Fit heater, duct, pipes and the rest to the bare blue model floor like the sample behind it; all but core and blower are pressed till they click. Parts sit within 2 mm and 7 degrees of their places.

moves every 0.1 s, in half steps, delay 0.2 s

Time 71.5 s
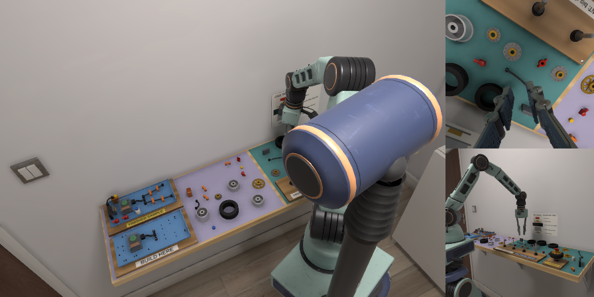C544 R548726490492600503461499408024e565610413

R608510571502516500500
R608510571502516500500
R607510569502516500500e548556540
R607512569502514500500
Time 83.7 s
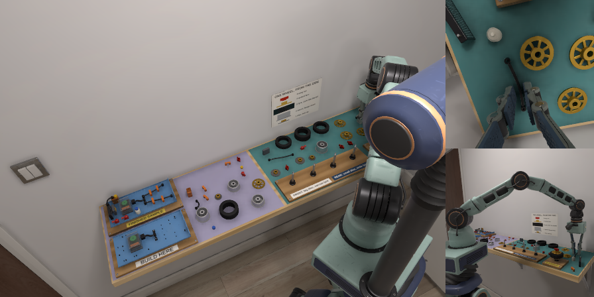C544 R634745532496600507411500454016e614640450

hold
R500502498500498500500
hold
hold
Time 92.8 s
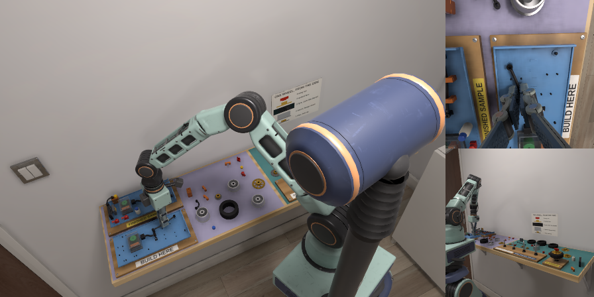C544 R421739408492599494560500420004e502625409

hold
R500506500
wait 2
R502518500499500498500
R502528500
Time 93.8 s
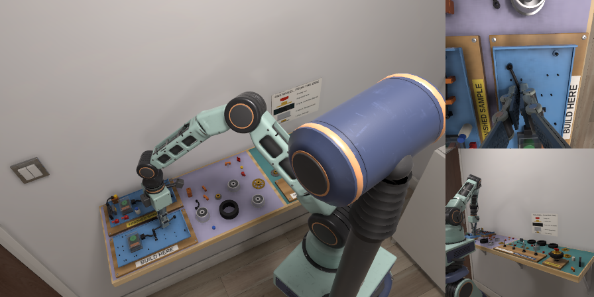C544 R421740408492599494560500420004e501626409

R504532499
R502520500499500498500
R502514500500500498500
R502508500
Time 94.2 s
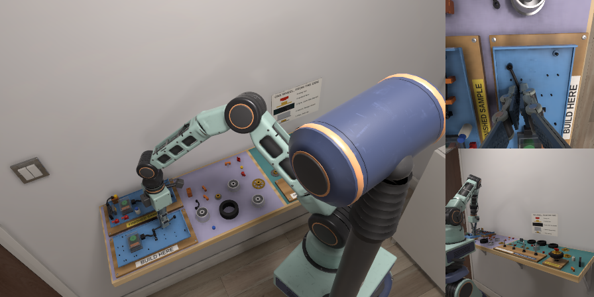C544 R421740408492599493560499420004e502626409

hold
hold
R500500500500500500500
hold
hold
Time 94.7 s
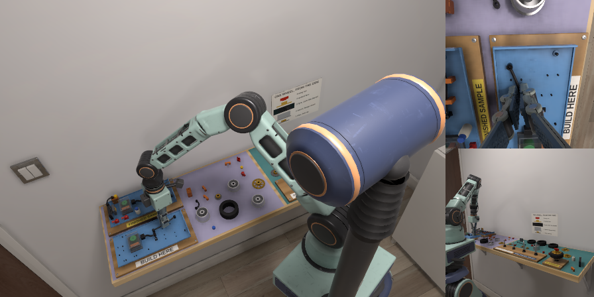C544 R421740408492599493560500420004e502625409

hold
R500502500500500500510
R500502500500500500507
hold
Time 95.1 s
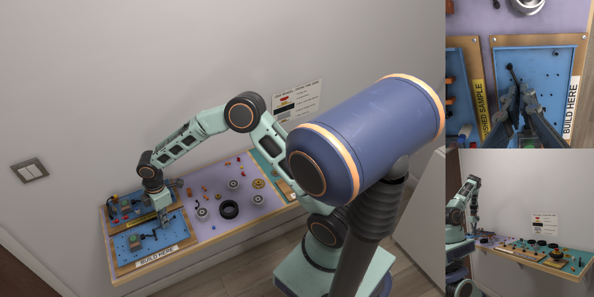C544 R421740408492599493560500420004e502625409

hold
R500492500
R500472500
R514458510
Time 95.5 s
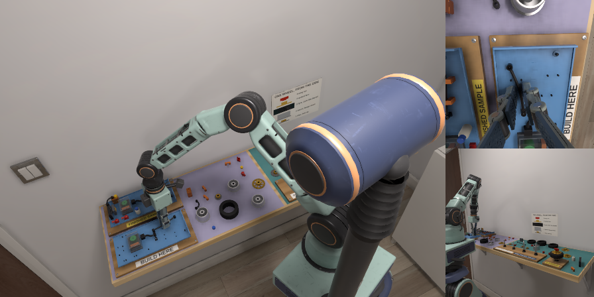C544 R421740408492599493560500420013e502625409

R548458532500504498500
R578466554500506498500
R594478564500508498500
R599490569500510498500
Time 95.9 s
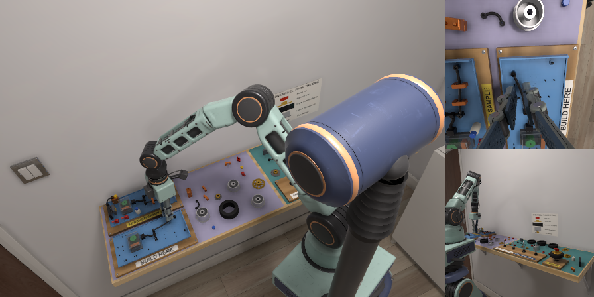C544 R430731415492600494558500418013e511618409

R599494569501512496500
R601496569501514496500
R599496567501516496500
R601498569501516494500
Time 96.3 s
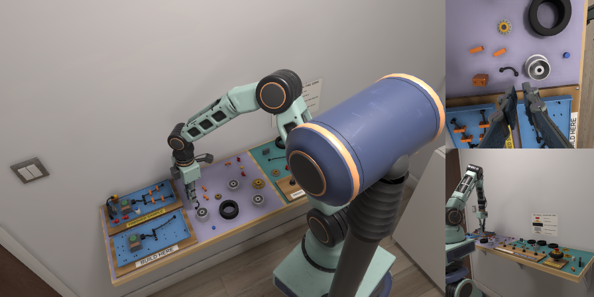C544 R451729430493600496550500414013e526611409

R599498569501516494500
R599500569501516496500
R601500569503516497500
R599502567503516497500
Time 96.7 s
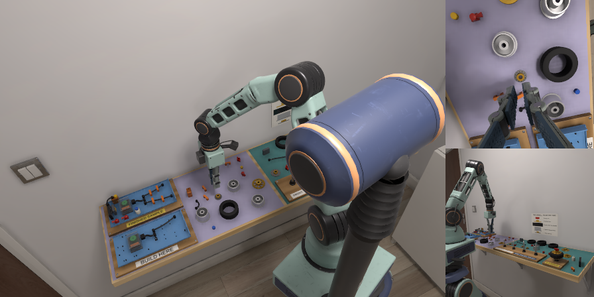C544 R473729445495600497539499408013e537607408

R599502569501516496500
R599502569501514496500e540504514
R601504569501514494500
R599504567501514496500
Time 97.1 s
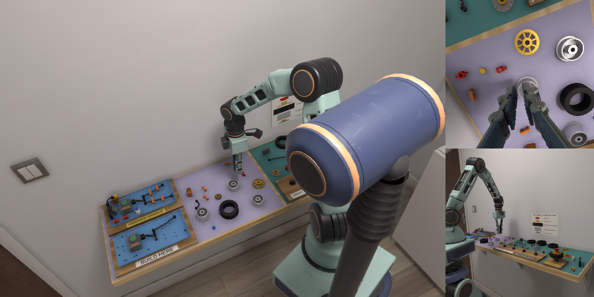C544 R495729460497600499528500404013e546606410

R599506569501514496500
R599508569501514496500
R595510568501512496500
R586512560500508498500
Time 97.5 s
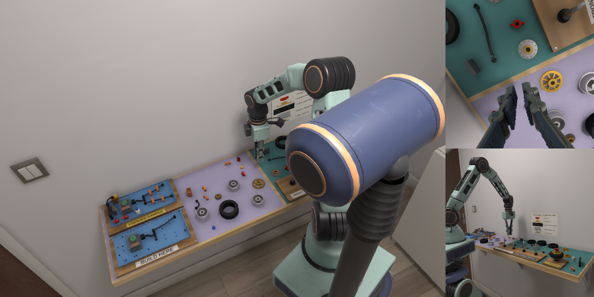C544 R517730475499600499518499402013e553609414

R567514545502504499500
R541514528502502499500
R516508512
hold
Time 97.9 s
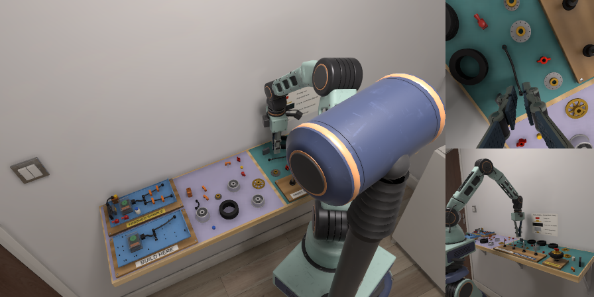C544 R532733485500600499514500401013e559613419

hold
hold
R500500500
R500500500500500500503
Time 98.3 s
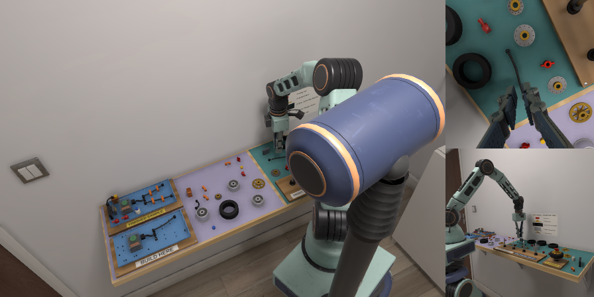C544 R532733486500600500514500401013e559613419

R506512501
R514526503500502500500
R516542502
R510548500
R504544501
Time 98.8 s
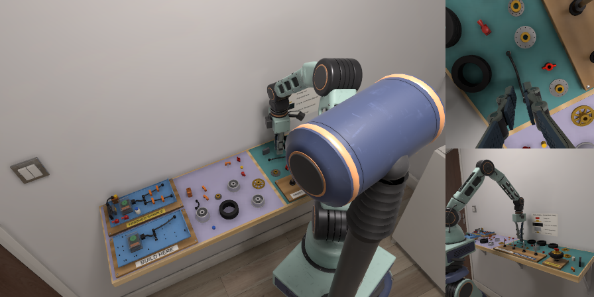C544 R534737486500600500513500401016e559615421

R502534500
R500518498
R500506498
hold
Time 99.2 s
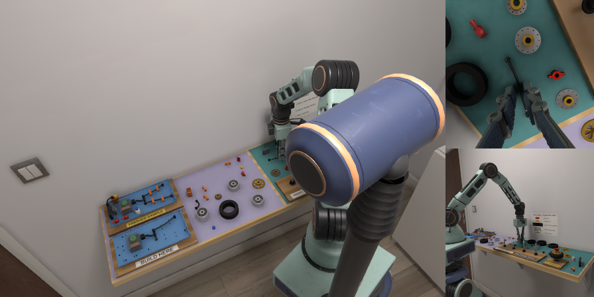C544 R535746486500600500513500401016e559618425

hold
R500500500500500500484
hold
hold
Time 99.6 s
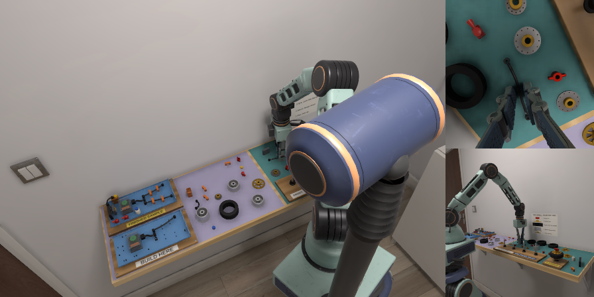C544 R535746486500600500513500401014e559618425

hold
hold
hold
R500490502
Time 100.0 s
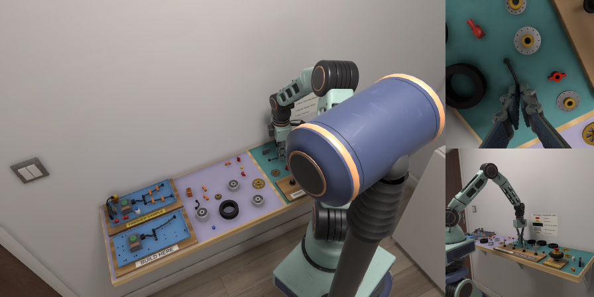C544 R535746486500600500513500401004e559618425

R500464502
R498436500
R494408492
R475408477
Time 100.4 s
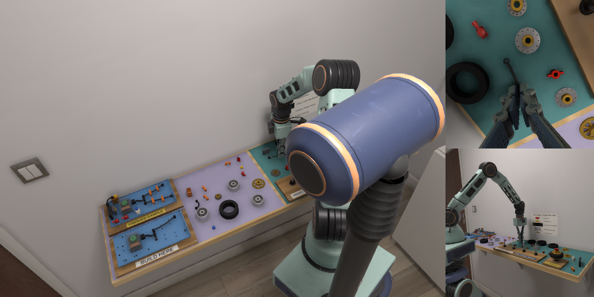C544 R535739486500600500513500401004e559614421

R440440451
R414478430
R402496421e469480466
R402500419498498500500
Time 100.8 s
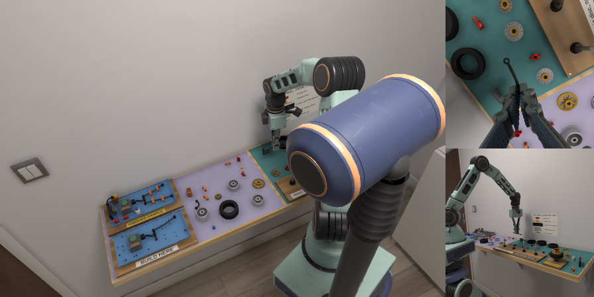C544 R523725477500600500513500401004e555607410

R406502420
R402502421500498502500
R402504421
R404506421500498500500
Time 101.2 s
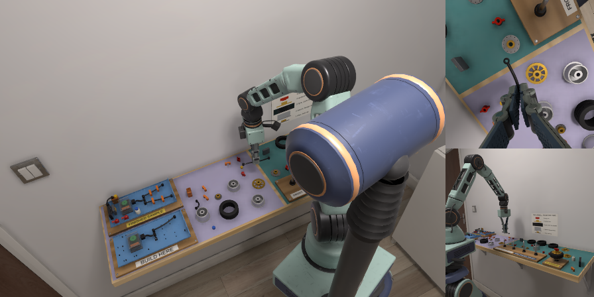C544 R502725459501600500514500401004e547604404

R404506421
R404508421498498501500
R404508421498498501500
R404508421500498502500
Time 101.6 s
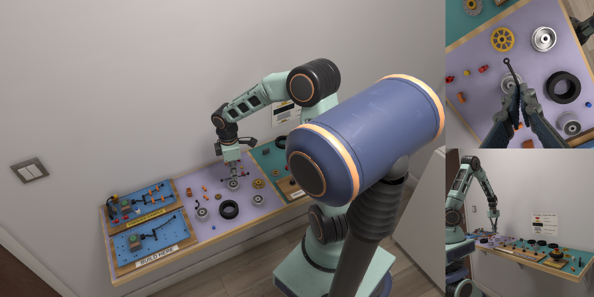C544 R481727442501600500516500401004e538604402

R402510421
R404510421500498502500
R404512421
R402512421500498500500e437528504
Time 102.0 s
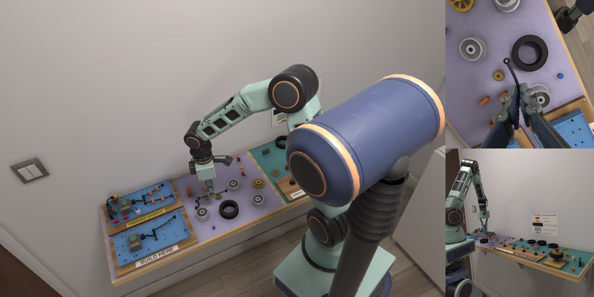C544 R460729424501600500517500401004e526607401

R402514421
R407516424500498502500
R412516430
R428518442
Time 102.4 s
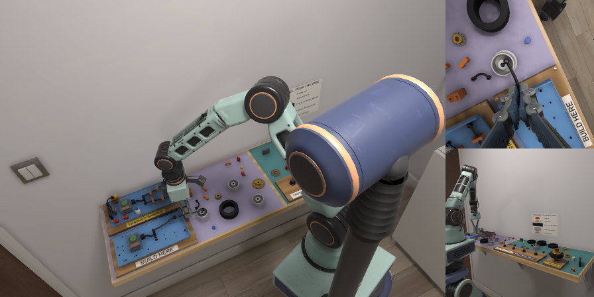C544 R439732407501600500518500402004e511614401

R448520459
R471518477
R488508491
hold
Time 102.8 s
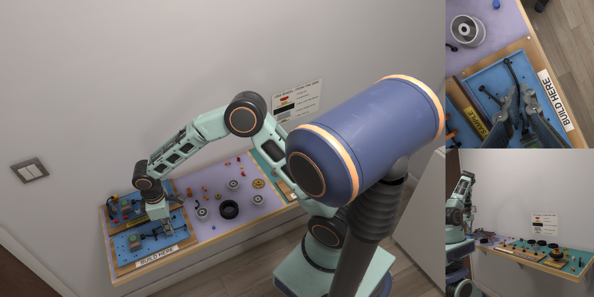C544 R427736397501600500518500402004e501619399

hold
hold
hold
R500506500
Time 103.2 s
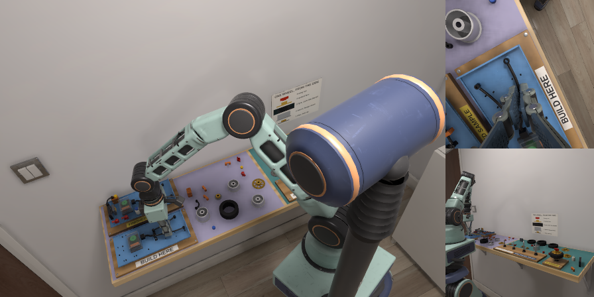C544 R426736397500600500518499402004e501620399

R502510500
R502512500
R500510500
R500508500
R500506500
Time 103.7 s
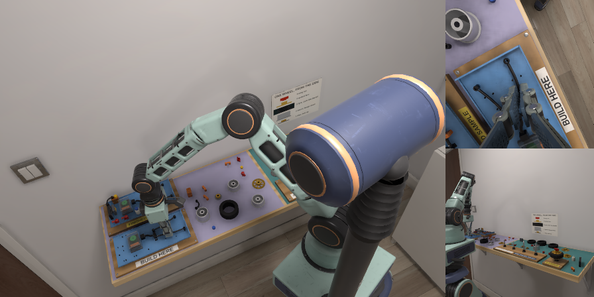C544 R427738397500600500518500402004e500620399

R504504499
hold
R501502502
R499502506
